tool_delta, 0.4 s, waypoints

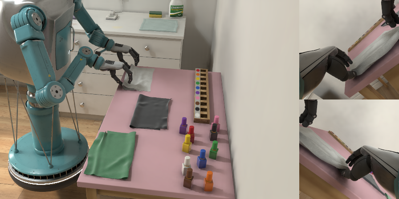R -93 768 1473, 47 88 -6, 88 -47 -11, 27, tips 15 26 124, 21 69 125, 4 67 125. L -70 768 1665, 46 88 -5, -88 47 11, 27, tips 15 -26 124, 21 -68 125, 4 -68 125. Base. Camera 1560, 1 51 86, 100 -3 0

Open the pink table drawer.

R500527460519500500502t500499500i500500500m499502500 L500473460481500500502t500501500i500499500m501499500
